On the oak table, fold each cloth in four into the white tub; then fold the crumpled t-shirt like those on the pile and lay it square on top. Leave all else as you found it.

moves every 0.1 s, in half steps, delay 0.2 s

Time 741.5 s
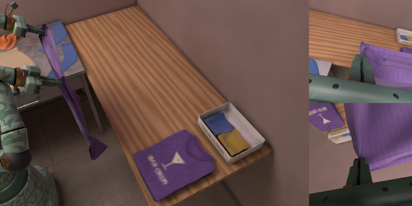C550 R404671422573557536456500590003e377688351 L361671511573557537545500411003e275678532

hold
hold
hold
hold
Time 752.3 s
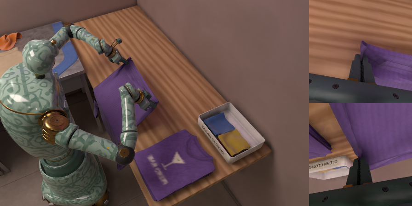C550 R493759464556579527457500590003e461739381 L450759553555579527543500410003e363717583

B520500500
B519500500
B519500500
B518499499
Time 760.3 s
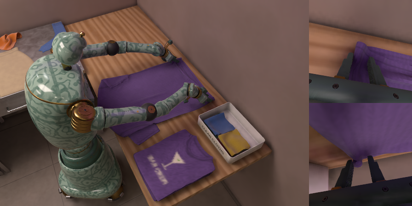C550 R575793503565570531457500590035e485743440 L531793596565570530543500410036e426738564

R486464492500500500508 L481466499500498503507
R480456493499500502500 L479454495e476472542
R482458495 L480458493499500502500e478472536
R490474498 L488474496
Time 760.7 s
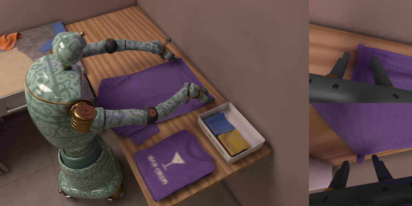C550 R575789501565570531457500590050e487743435 L528789598564570531543500410050e423736570

hold
hold
hold
hold
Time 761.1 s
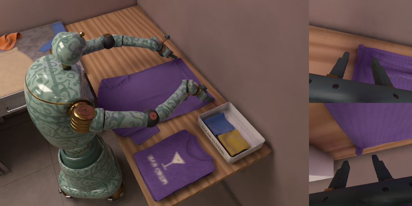C550 R572783500564570530457501590050e488743431 L526784597564570531543500410050e419733574

hold
R496478485499506504500 L479480478497504505500
R492456473498510506500 L459460454496506509500
R492442465497512508500 L447448446498508510500
R491446467497512508500 L449452444496508509500
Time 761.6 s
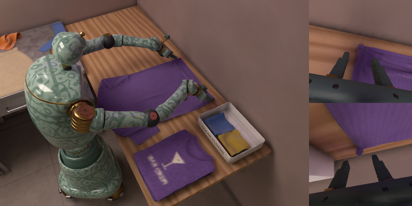C550 R572783499564571529458500591050e488742430 L525783596563572530543500409050e418732576

R494448467497514508500 L450454446495508511500
R492452465497514508500 L450458443495510514500
R495466462500514507500 L449470430496512517500e485468514
R496486461501516506500 L450488421497516518500e493474507
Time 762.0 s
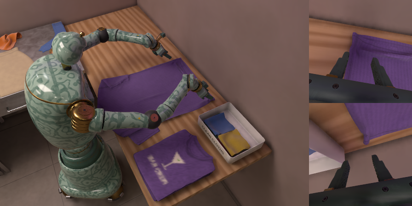C550 R571771492562575522467500594050e490738426 L514772585560576524538500407050e410727584

R498498462499516504500 L451498417499516519500
R498498462498516506500 L450500414498516520500
R498498462498516506500 L450500414499518522500
R498496462499516504500 L450498414499518522500
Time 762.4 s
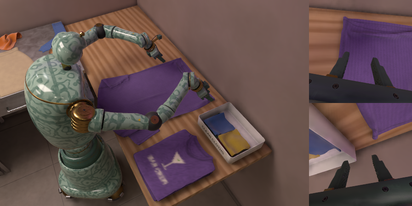C550 R570767484561578515477499597050e491737422 L504768569553583517528502404050e408721586

R496498461501516506500 L449498413498518520500
R495498462501516506500 L449498413499518519500
R498498462499516504500 L449498413501518520500
R498498462499516504500 L449498416499518522500
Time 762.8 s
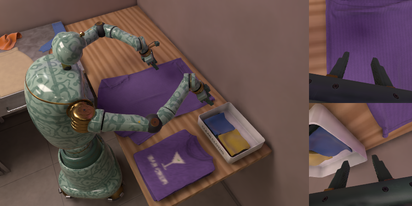C550 R570767476559580508489499599050e491737418 L494768551543590511515505401050e410718585

R498498462501516506500 L449498416498516520500
R495496462501518506500 L449500416498516520500
R495496462499518504500 L449498416499518519500
R495498462499516504500 L449496416499518519500
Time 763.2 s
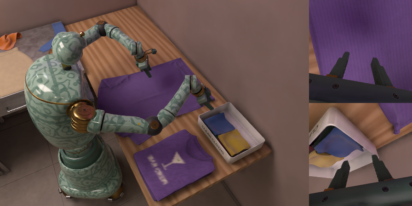C550 R570767468557582501500498600050e491737415 L484768534531595506502506400050e415714581

R496498461499516504500 L448496414501518520500
R496498461499516504500 L448498414501516520500
R496498463499516504500 L449496416498516520500
R496498463501516506500 L451496417498518520500
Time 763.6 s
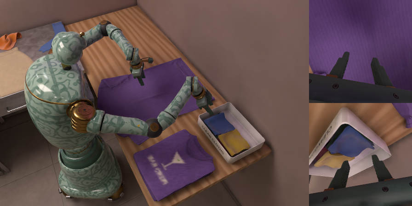C550 R569766460554584494513499599050e491737412 L474767516519598503489505401050e421709573

R495498462501516506500 L451496420499518519500
R496498463499516504500 L452496422500516517500
R496498478 L468496451499510512500
R499498492499504502500 L488498482
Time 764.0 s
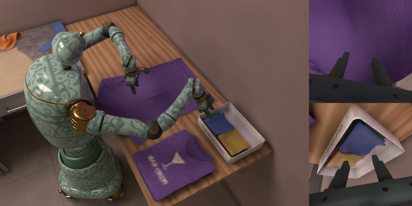C550 R568766454551586489523499597050e491737409 L465767501507600501477502403050e428705563

hold
R499498502
hold
hold
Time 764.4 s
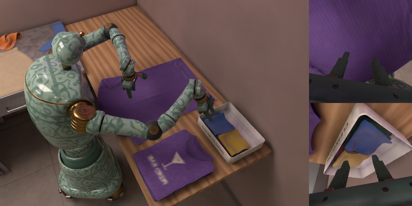C550 R568766450548586486529500596050e491736409 L459766492500600500471500404050e431704558

L500500500
hold
hold
hold
B500500504
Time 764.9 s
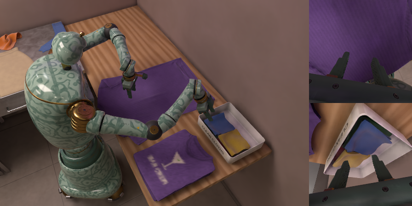C550 R568766450548586485529500596050e491736409 L460766492500600500471500404050e431704558

B500500516
B500500532
B501501548
B501501560
B500501568
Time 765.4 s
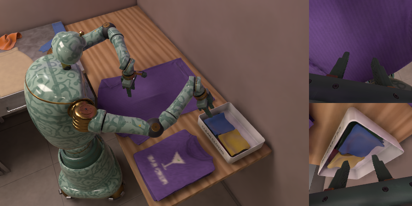C550 R568766459549586488524500597050e493736415 L458766496500600500476500403050e426704561

B500501570
B501501567
B501500561
L501500498 B500500549
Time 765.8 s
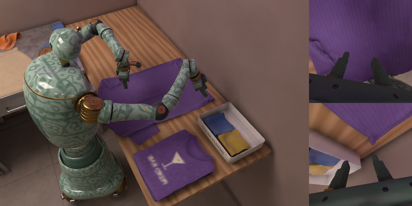C550 R565766492550587496508500600050e499736440 L450766511500600500492500400050e406704571

B500501534
B500501517
B500500505
B500500502
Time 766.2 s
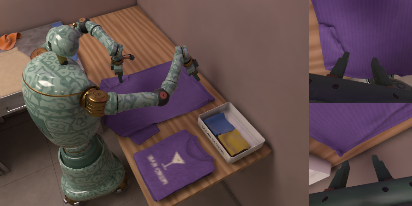C550 R556766526550586504491500600050e500736460 L440766525500600500509500400050e389704576

B500500503
B500500505
B500500507
B500500508
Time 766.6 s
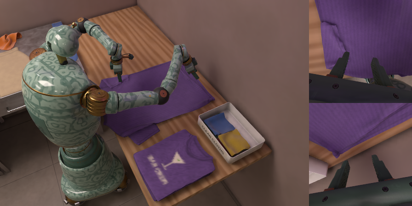C550 R556766528550586505490500599050e500736462 L439766526500600500510500401050e387704576

B500500510
B500500512
B500500513
B500500514
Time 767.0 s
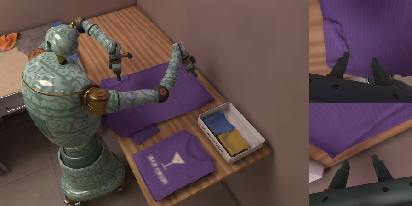C550 R554766533550586506487500599050e500736465 L437766528500600500513500401050e384704576

B500500515
B501500516
B501500517
B500500518
